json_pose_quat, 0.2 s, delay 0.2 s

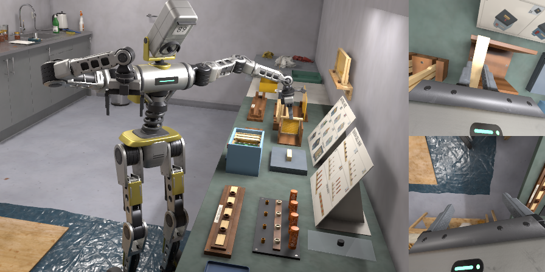R 330 -300 328, 0 0 -100, 49 87 0, 110. L 141 784 124, 17 17 -97, 71 -70 0, 23. Base. Camera 1759 -954 810, -77 55 -34, 56 82 6
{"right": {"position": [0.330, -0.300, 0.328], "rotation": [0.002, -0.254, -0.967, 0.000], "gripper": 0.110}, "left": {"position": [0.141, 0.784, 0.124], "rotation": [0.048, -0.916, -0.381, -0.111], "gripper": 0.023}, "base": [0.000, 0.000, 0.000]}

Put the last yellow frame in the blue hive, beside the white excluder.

{"left": {"position": [0.142, 0.784, 0.198], "rotation": [0.048, -0.916, -0.382, -0.112], "gripper": 0.000}}
